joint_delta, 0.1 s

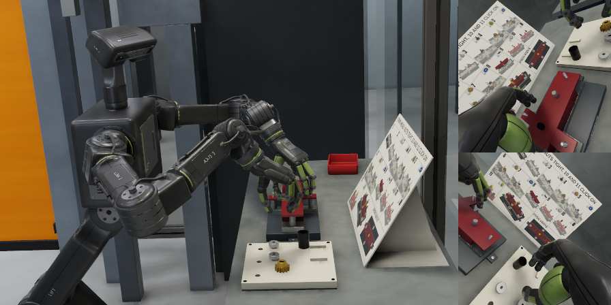R joints 76 64 -60 123 66 -81 46, 460 -237 133, 1 0 -100, 98 18 1, 34, tips 15 23 124, 24 72 125, 7 71 126, -10 41 66, -22 39 60. L joints 83 28 -77 108 60 -75 47, 486 4 95, 0 0 -100, -84 53 0, 91, tips 15 6 124, 24 -100 126, 7 -100 125, -10 -40 66, -21 -39 59. Torso joints 391. Base. Camera 525 -1689 703, -12 95 -28, 99 10 -7

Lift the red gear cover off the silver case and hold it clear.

R500500500500500500500499t500500500i500500500m500500500r500500500l500501499 L472505486502468520503500t500500500i500500500m500500500r500500500l500501499 B500500500
